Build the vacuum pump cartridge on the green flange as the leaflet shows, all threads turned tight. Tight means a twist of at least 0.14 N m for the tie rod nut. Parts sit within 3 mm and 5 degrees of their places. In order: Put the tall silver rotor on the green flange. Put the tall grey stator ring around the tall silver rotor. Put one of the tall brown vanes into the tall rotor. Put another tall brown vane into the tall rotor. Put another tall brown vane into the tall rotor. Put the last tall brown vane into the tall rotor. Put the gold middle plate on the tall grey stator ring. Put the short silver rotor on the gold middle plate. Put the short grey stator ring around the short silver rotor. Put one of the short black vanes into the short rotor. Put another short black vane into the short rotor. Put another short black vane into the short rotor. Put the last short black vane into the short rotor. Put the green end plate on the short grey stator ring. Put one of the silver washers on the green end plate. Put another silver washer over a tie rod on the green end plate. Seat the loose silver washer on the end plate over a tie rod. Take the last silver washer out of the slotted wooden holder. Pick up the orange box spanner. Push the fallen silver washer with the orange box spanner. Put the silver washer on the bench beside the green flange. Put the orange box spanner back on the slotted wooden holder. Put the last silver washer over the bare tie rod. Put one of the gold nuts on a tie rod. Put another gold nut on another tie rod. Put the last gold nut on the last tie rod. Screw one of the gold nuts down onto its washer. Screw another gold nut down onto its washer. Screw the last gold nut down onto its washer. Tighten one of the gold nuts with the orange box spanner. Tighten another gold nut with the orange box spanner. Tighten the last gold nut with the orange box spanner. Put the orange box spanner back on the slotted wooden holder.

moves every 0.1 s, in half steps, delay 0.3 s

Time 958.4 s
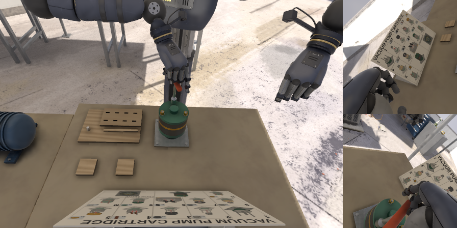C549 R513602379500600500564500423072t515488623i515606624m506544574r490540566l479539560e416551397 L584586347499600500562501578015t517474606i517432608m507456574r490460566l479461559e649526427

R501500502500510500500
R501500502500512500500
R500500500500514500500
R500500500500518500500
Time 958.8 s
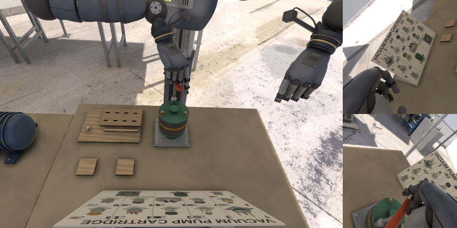C549 R513602379500600500557500418072t515488623i515606624m506544574r490540566l479539560e417552396 L584586347499600499562501578015t517474606i517432608m507456574r490460566l479461559e649526427

R500500500500526500500
R500500500500538500500e533508485
R500500500500550500500
R501500502500556500500
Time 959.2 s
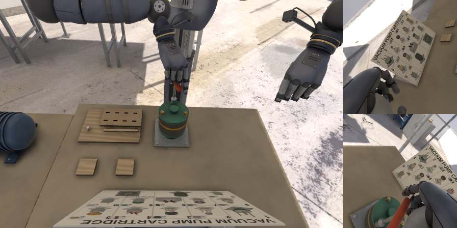C549 R513602379500600500542500409072t515488623i515606624m506544574r490540566l479539560e420554395 L584586347499600499562501578015t517474606i517432608m507456574r490460566l479461559e649526427

R502500499500556500500
R502500499500552500500e554504480
R500498500498542501500e544482480
R498498501499524503500e527480486
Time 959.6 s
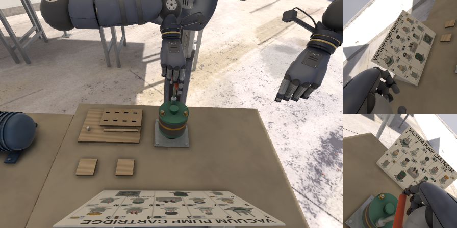C549 R513602379501600500502500400072t515488623i515606624m506544574r490540566l479539560e431558391 L584586347499600500562501578015t517474606i517432608m507456574r490460566l479461559e649526427

hold
hold
hold
R500500500500504500500t500505501i500496501e502490496
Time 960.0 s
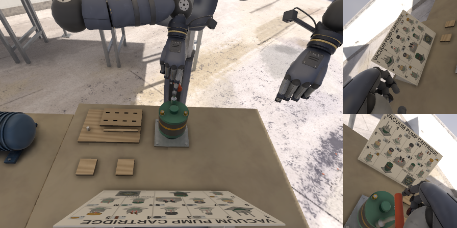C549 R513602379500600500487500401072t515488623i515606624m506544574r490540566l479539560e437555388 L584586347499600499562501578015t517474606i517432608m507456574r490460566l479461559e649526427

R502500499500506500500t500510502i500489502e507488496
R502500499500504500500t500510501e505492497
Rt500507501i500493501e502496499
Rt500505500i500495500
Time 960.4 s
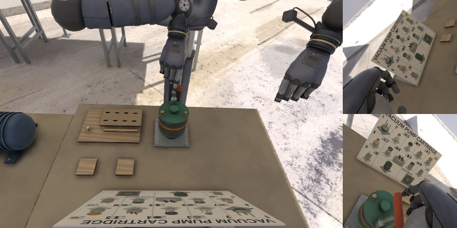C549 R513602379500600500484500401065t515492624i515601625m506544574r490540566l479539560e438554387 L584586347499600499562501578015t517474606i517432608m507456574r490460566l479461559e649526427

Rt500501500i500499500
Rt500512501i500489501m500500499r500500499l500500499e499492498
R500500500500496500500t500503500i500499500m500500501r500500501l500501500
Rt500509500i500491500m500500499r500500499l500500499e496486498
